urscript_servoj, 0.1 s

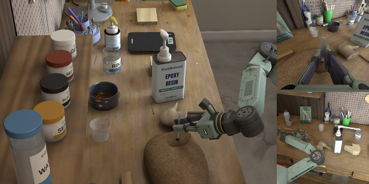R joints 60 105 -78 130 -131 105 99, 749 -80 1022, 71 -52 -47, -59 -81 0, 8. Torso joints 610. Base. Camera 952 1031 1980, -5 -80 -59, -100 7 0
servoj([1.0511, 1.8410, -1.3568, 2.2683, -2.2842, 1.8312, 1.7289])
rq_move(238)
set_torso([0.610])
set_base([0.000, 0.000, 0.0000])

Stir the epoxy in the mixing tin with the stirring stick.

servoj([1.0496, 1.8530, -1.3727, 2.2736, -2.2788, 1.8255, 1.7461])
rq_move(255)
set_base([0.000, 0.000, -0.0001])
